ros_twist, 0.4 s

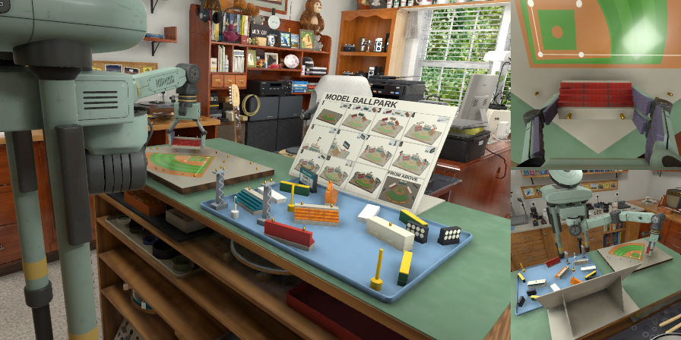R 685 440 52, 0 0 -100, -69 72 0, 99. Base. Camera -66 -699 349, 67 69 -27, 73 -68 5

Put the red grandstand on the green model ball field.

twist: {linear: {x: 0.001, y: 0.002, z: -0.023}, angular: {x: 0.00, y: 0.00, z: -0.01}}
gripper: {position: 0.090}
cmd_vel: {linear: {x: 0.000, y: 0.000}, angular: {z: 0.000}}
